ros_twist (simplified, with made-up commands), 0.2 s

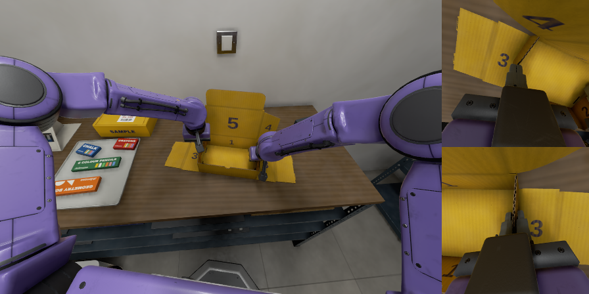R 560 -90 21, 46 7 -88, 17 -99 1, 10. L 555 150 72, 20 3 -98, 16 -99 0, 0. Base. Head 7 49. Camera 121 10 580, 65 8 -76, 12 -99 0

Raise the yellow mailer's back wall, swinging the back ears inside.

right_twist: {linear: {x: 0.002, y: 0.001, z: 0.000}, angular: {x: 0.00, y: 0.00, z: 0.00}}
right_gripper: {position: 0.001}
left_twist: {linear: {x: 0.000, y: 0.000, z: 0.000}, angular: {x: 0.00, y: 0.00, z: 0.00}}
left_gripper: {position: 0.005}
cmd_vel: {linear: {x: 0.001, y: 0.000}, angular: {z: -0.01}}
head: {pan: 0.00, tilt: 0.00}
